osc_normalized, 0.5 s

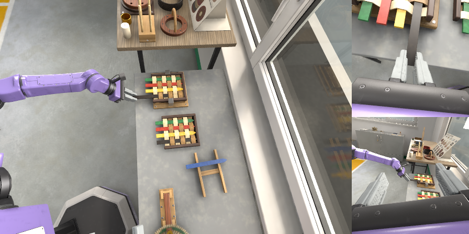R 371 -3 436, 30 95 -7, 92 -27 30, 94. L 543 476 37, 61 -24 -75, -35 -94 1, 17. Camera 491 31 851, 22 30 -93, 89 -45 7

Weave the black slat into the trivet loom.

[0.000, 0.000, 0.000, 0.000, 0.000, 0.000, -1.00, 0.305, -0.116, -0.002, 0.000, 0.000, 0.000, 1.00]
